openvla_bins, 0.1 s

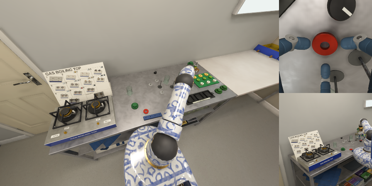R 410 -37 958, 0 64 77, -64 -59 49, 54, tips 0 -35 136, 31 17 137, -30 18 136. Base. Camera 1596, 0 -64 -77

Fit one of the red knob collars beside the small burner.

128 132 132 128 128 128 97 128 128 128 128 128 128 128 128 128 128 128 128
